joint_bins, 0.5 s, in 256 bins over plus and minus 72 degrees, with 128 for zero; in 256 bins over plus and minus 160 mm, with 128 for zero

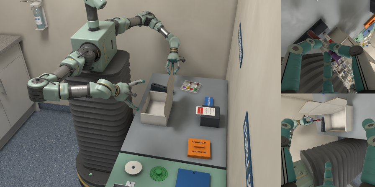R joints 64 104 -67 129 -56 55 -54, 339 -309 340, 35 74 -58, -54 -34 -77, 142, tips 0 -82 147, 71 41 147, -71 41 147. L joints 76 67 -103 96 -64 55 -32, 450 273 124, 7 -69 -72, 93 -21 29, 17, tips 0 11 145, 20 -12 146, -13 -9 144. Torso joints 439. Base. Camera 710 -1453 1191, -23 78 -58, 97 25 -4

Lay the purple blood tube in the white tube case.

128 128 128 128 128 128 128 255 128 128 128 128 128 128 128 128 128 150 97 103 113 93 149 137 5 128 128 128 128 128 128 128 128 128 127 128 128 128
